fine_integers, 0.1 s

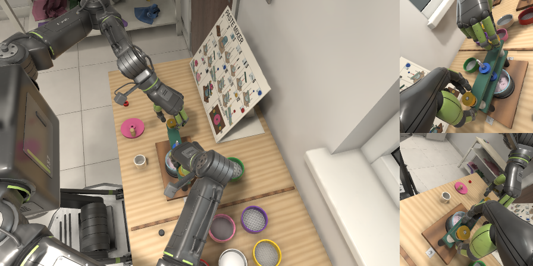R 423 -95 164, -1 3 -100, -33 94 4, 38, tips 15 20 124, 24 73 125, 7 73 125, -10 40 66, -22 39 59. L 422 78 162, 3 -1 -100, -77 63 -3, 37, tips 15 -21 124, 24 -73 125, 6 -73 125, -10 -40 66, -21 -40 60. Base. Camera 366 -435 916, 15 51 -85, 97 -26 2
42282,-9473,16357,5234,-30881,-567,3820,1509,2003,12424,2370,7332,12506,664,7315,12524,-992,3975,6582,-2153,3916,5942,42187,7775,16173,-13395,28224,-385,3698,1484,-2079,12412,2390,-7268,12533,625,-7284,12533,-979,-4003,6562,-2117,-3957,5958,0,0,0

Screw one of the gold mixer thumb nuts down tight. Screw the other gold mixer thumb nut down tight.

42376,-9374,16350,11509,-29040,-528,3842,1520,1986,12426,2374,7383,12511,666,7308,12527,-994,3979,6601,-2138,3875,5908,42308,7694,16164,-18972,24820,-434,3748,1495,-2103,12416,2389,-7354,12533,628,-7290,12530,-986,-4023,6562,-2173,-3936,5886,-2,-1,1
